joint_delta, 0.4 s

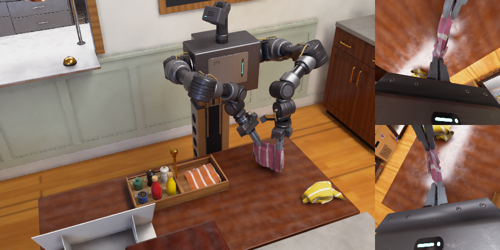R joints 104 4 -115 129 -59 -44 -5, 461 13 148, 54 37 -76, 58 -82 0, 3. L joints 111 5 -119 90 -64 21 29, 545 72 168, 0 0 -100, -58 82 0, 3. Torso joints 765. Base. Camera 1726 -731 1272, -78 25 -57, 33 94 -4

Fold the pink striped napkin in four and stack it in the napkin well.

R529540549489538574387501 L543531505519484532540501 B500500500
